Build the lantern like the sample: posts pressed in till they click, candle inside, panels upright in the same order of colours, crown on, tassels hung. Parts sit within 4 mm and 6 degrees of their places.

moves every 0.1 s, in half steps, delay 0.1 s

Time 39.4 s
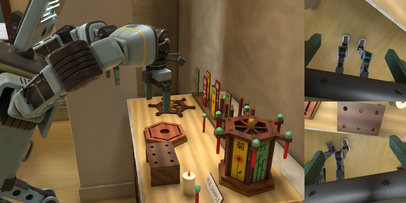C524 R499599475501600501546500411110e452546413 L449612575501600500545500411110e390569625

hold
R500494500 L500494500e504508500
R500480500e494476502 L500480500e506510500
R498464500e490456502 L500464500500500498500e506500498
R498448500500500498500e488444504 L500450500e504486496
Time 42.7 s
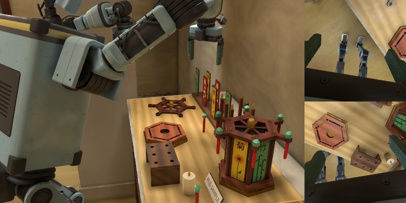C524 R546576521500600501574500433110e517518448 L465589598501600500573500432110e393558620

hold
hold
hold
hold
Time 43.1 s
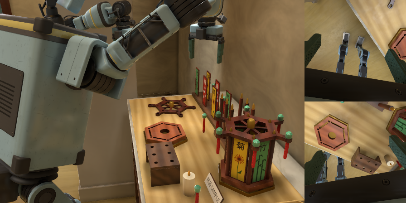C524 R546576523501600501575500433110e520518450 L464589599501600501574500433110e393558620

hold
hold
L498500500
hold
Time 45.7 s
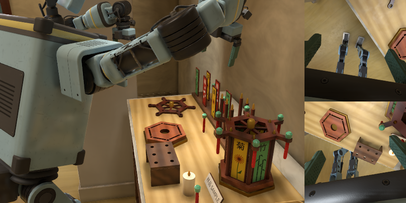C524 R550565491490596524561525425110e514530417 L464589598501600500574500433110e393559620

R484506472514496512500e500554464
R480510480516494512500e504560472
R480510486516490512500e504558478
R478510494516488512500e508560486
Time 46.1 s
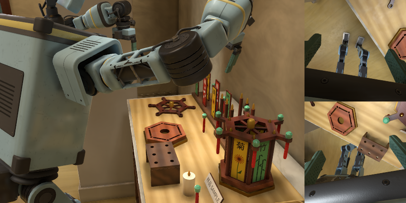C524 R546567486481592535561539431110e514542409 L464589598501600500574500433110e393558620

R474508502516486512500e512560494
R470508508516482510500e516562502
R470508514516480510500e518562508
R470506522516478508500e522558518
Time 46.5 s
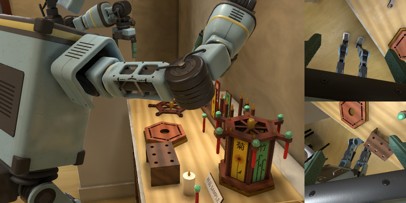C524 R540569486469585543565551444110e517556407 L464589598501600501574500433110e393559620

R470504528514478506500e526554526
R474504530510478504500e528546534
R478502534508480504500e528536540
R482506538504482502500e527530544
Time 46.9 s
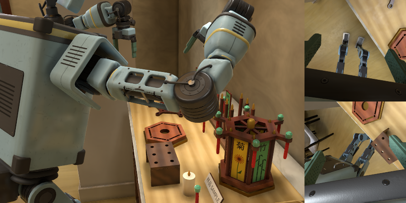C524 R535570492459580544571559460110e521567412 L464589598501600501574500433110e393558620

R490508540502486500500e525520544
R496510540498488500500e523512544
R500514542494492500500e523508548
R504512542492496496500e520496542
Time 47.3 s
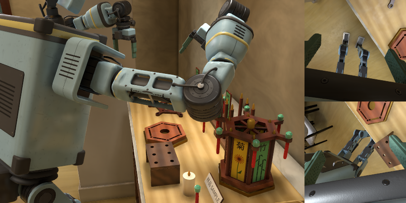C524 R533571501454579540574559468110e527572422 L464589598501600501574500433110e393559620

R506514542488498494500e518488540
R508512540488500494500e518486542
R508510538488500492500e516482542
R510508536486500490500e514478540
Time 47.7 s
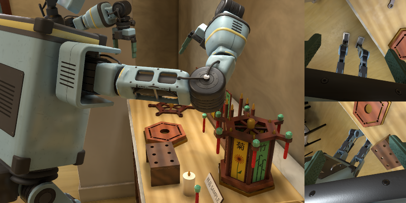C524 R534574510457584532577553464110e531570431 L464589599501600501574500433110e393559620

R510506534486502488500e512472538
R510506532486502486500e510474536
R512500528486502486500e506468530
R512500524486504486500e506464532
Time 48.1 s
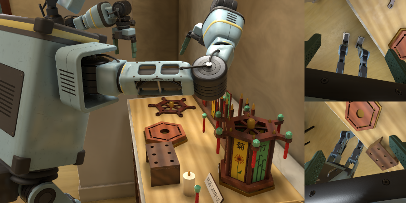C524 R536575517465591523581542458110e534565440 L464589599501600501574500433110e393559620

R512496520486504484500e502466524
R514494518488504484500e502468526
R514490514488504484500e500462524
R514496512488504486500e500468522
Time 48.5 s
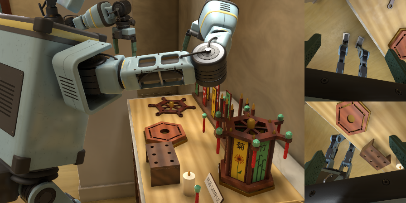C524 R539574521476596515583528452110e535557446 L464589598501600501574500433110e393558620

R516488510490506484500e498466518
R514490506490506486500e498468514
R514488504492506486500e496470510
R514490502492504486500e494472510 Le498496500
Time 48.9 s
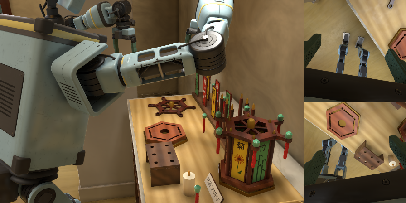C524 R542572523487599508583515447110e534550450 L464588598501600501574500433110e393559620

R514490502492504488500e494474508
R512492500492504490500e496480510
R510488500496504490500e496482506
R508490500496504492500e494480502
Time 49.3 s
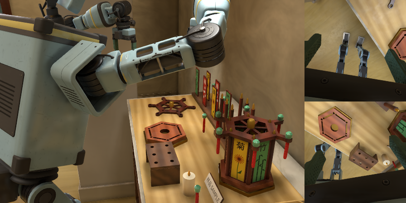C524 R545570523495600502583505444110e533545452 L464589599501600501574500433110e393558620

R508496498496504494500
R506494500498502496500
R504496500498502498500
R502498500
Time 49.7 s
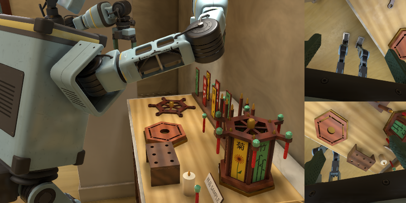C524 R546569523499600500581501442110e532542452 L464589599501600501574500433110e393558620

hold
hold
R518486508500498500500e494480510
R540476520500496500500e492468530
R560480531500494498500e493476546
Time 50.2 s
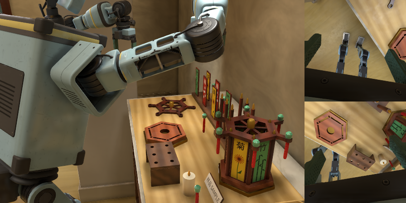C524 R548568523500600500581500442110e532541454 L464589598501600501574500433110e393558620

R570502537500492500500e497492556
R564538533500492500500
R552566525500492498460
R536590516500492498460
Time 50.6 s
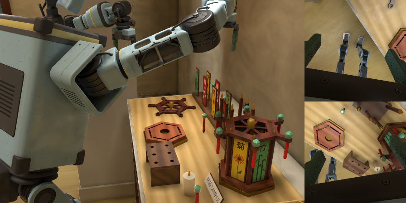C524 R561568530499600500584500446110e531538464 L464589599501600501574500433110e393558620

R524598512502492500460
R514602508502492500460e512540492
R510604504500492498460e510536492
R506600502500492498468e508540488
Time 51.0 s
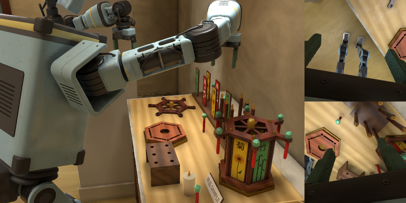C524 R567588533500600500587500451066e534547465 L464589599501600501574500433110e393558620

R504594502502492500500e508536494
R502576500
R500554500500496500500
R498526500
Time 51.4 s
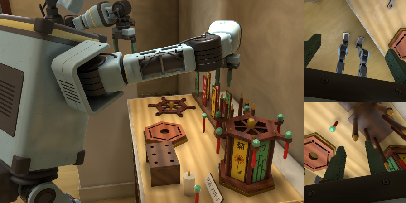C524 R568608534500600500590500456034e536555463 L464589598501600501574500433110e393558620

R498508500
R500500500
hold
R500504500
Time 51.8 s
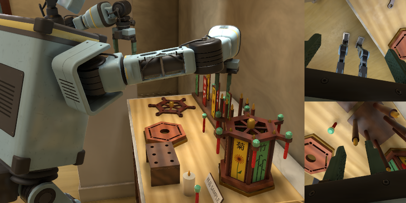C524 R568612534500600500590500457034e536556463 L464589598501600501574500433110e393558620

R500526500
R502552498
R502572498
R502580500
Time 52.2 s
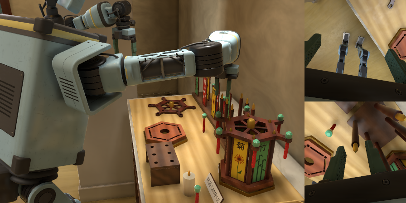C524 R568619533500600500590500457034e536559463 L464589599501600501574500433110e393558620

R500578500
R500566500e500522506
R498538500
R498512500
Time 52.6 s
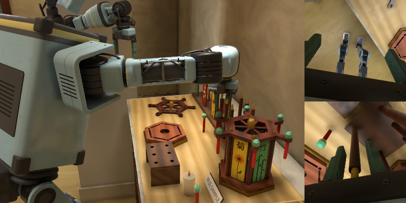C524 R568634533500600500590500457034e536565464 L464589598501600501574500433110e393558620

hold
R500500500500500500466
hold
hold
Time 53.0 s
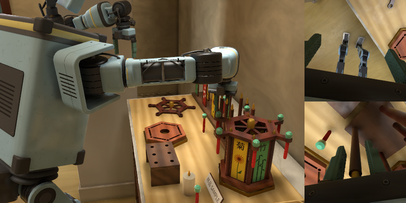C524 R568635533500600500590500457025e536565464 L464589598501600501574500433110e393558620

hold
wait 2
R500494500
R498466500
R494436500
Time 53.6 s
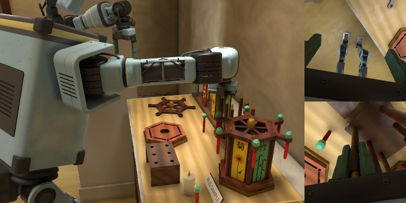C524 R568635533500600500590500457014e536565464 L464589599501600501574500433110e393558620

R474420498
R450420493
R426436491e496466464
R408460489
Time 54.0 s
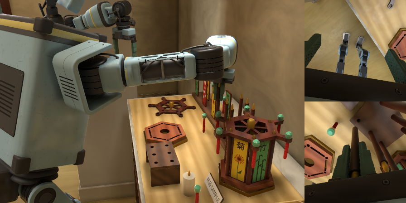C524 R562619533501600500590499457014e536560460 L464589599501600501574500433110e393558620

R398480489
R396492491
R394498497
R394502501e500494502
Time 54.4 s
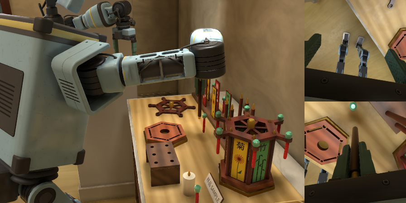C524 R542613531501600500590499457014e536556454 L464589598501600500574500433110e393558620

R394502509e500488520
R394500515e500488534
R396500523e499490546
R398504527e497488558
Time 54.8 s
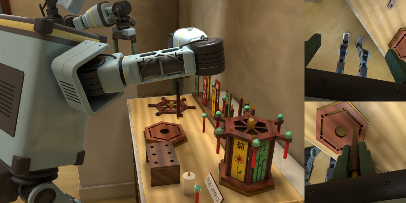C524 R519614533501600500590499457014e536554458 L464589598501600501574500433110e393558620

R400508529
R404514527
R424526521
R446538515
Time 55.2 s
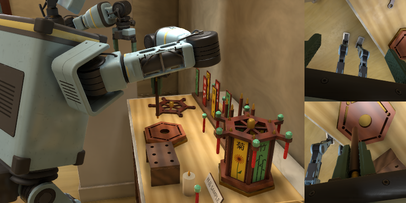C524 R498615539501600500590499457014e535552472 L464589599501600501574500433110e393558620

R472546508
R492544502
R500528500
Re500498500
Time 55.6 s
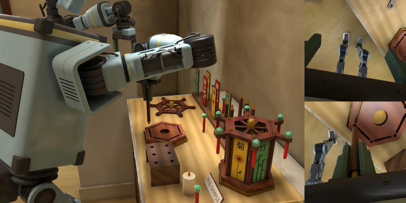C524 R490624541500600500590500457014e534557479 L464589599501600501574500433110e393558620

hold
hold
R498506500
R498510500
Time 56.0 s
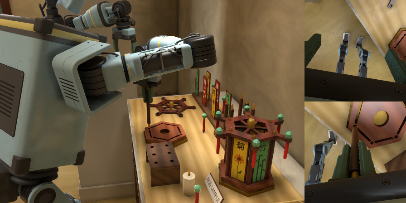C524 R490625541500600500590500457014e534556479 L464589598501600501574500433110e393558620

R498514500
R500514500
R500514500
R500514500
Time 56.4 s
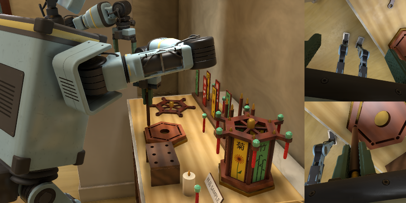C524 R490628541500600500590500457014e534558480 L464589599501600501574500433110e393558620

R500518500
R500518500
R500512500
hold
